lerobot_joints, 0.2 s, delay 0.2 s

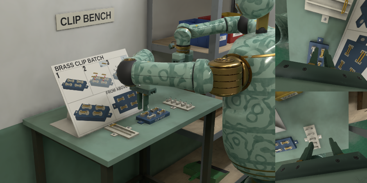R joints 114 35 -109 86 -108 97 -162, 561 -208 131, 0 -1 -100, 1 -100 1, 52. L joints 96 23 -94 85 118 -101 4, 541 96 64, 0 0 -100, 100 1 0, 19. Torso joints 271. Base. Camera -453 1203 661, 64 -69 -33, -73 -68 0
{"right_j1.pos": 113.8, "right_j2.pos": 35.3, "right_j3.pos": -108.7, "right_j4.pos": 86.4, "right_j5.pos": -107.9, "right_j6.pos": 96.6, "right_j7.pos": -161.6, "right_grip.pos": 48, "left_j1.pos": 96.0, "left_j2.pos": 23.1, "left_j3.pos": -94.0, "left_j4.pos": 85.2, "left_j5.pos": 117.8, "left_j6.pos": -101.1, "left_j7.pos": 4.2, "left_grip.pos": 17, "t1.pos": 271.0, "forward.pos": 0.0, "left.pos": 0.0, "turn_left.pos": 0.0}

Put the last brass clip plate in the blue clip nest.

{"right_j1.pos": 113.8, "right_j2.pos": 35.3, "right_j3.pos": -108.7, "right_j4.pos": 86.4, "right_j5.pos": -107.9, "right_j6.pos": 96.6, "right_j7.pos": -161.6, "right_grip.pos": 48, "left_j1.pos": 94.7, "left_j2.pos": 32.7, "left_j3.pos": -91.9, "left_j4.pos": 83.8, "left_j5.pos": 117.6, "left_j6.pos": -102.1, "left_j7.pos": -6.4, "left_grip.pos": 17, "t1.pos": 271.0, "forward.pos": 0.0, "left.pos": 0.0, "turn_left.pos": 0.0}
